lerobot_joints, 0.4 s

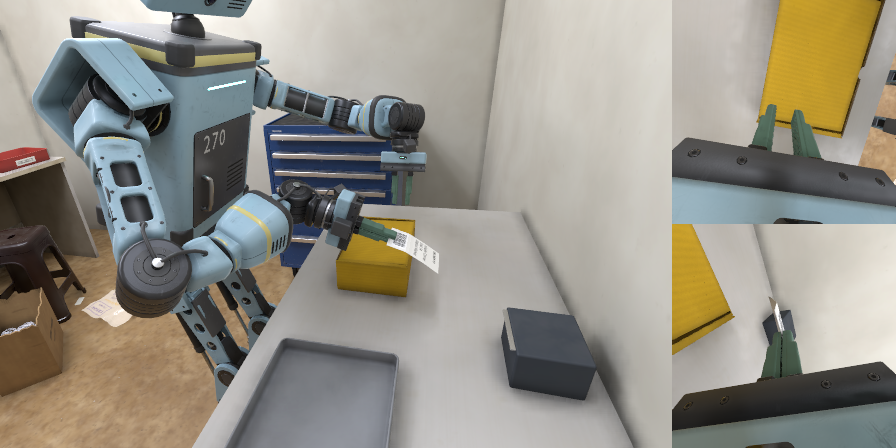R joints 52 39 -68 120 -21 -74 -11, 524 -155 168, 95 0 -30, 30 -1 95, 0. L joints 79 26 -66 84 77 -85 -38, 525 85 150, 0 -31 -95, -100 1 0, 21. Torso joints 489. Base. Camera 595 -809 518, -24 87 -44, 97 25 -5
{"right_j1.pos": 51.9, "right_j2.pos": 38.8, "right_j3.pos": -68.3, "right_j4.pos": 120.4, "right_j5.pos": -20.7, "right_j6.pos": -74.3, "right_j7.pos": -11.5, "right_grip.pos": 0, "left_j1.pos": 79.2, "left_j2.pos": 25.8, "left_j3.pos": -65.7, "left_j4.pos": 84.5, "left_j5.pos": 77.2, "left_j6.pos": -85.3, "left_j7.pos": -38.4, "left_grip.pos": 19, "t1.pos": 488.9, "forward.pos": 0.0, "left.pos": 0.0, "turn_left.pos": 0.0}

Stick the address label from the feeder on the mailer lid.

{"right_j1.pos": 47.3, "right_j2.pos": 25.1, "right_j3.pos": -75.8, "right_j4.pos": 124.1, "right_j5.pos": -32.5, "right_j6.pos": -90.1, "right_j7.pos": -14.6, "right_grip.pos": 0, "left_j1.pos": 79.2, "left_j2.pos": 25.8, "left_j3.pos": -65.7, "left_j4.pos": 84.4, "left_j5.pos": 77.3, "left_j6.pos": -85.3, "left_j7.pos": -38.5, "left_grip.pos": 19, "t1.pos": 489.1, "forward.pos": 0.1, "left.pos": 0.1, "turn_left.pos": 0.0}
